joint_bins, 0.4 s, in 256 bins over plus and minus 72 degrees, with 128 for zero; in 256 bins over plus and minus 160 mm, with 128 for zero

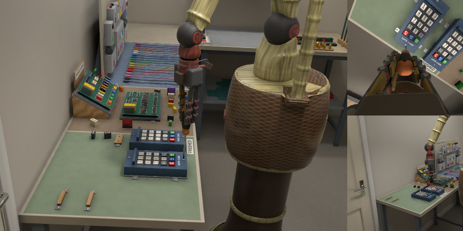R joints -41 3 38 110 2 29 -4, 345 284 221, -2 0 -100, 69 -72 -2, 31. Torso joints 386. Base. Camera 284 1449 797, 8 -89 -44, -99 -11 5

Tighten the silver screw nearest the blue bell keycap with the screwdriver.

127 128 128 127 124 129 46 42 128 128 128 128
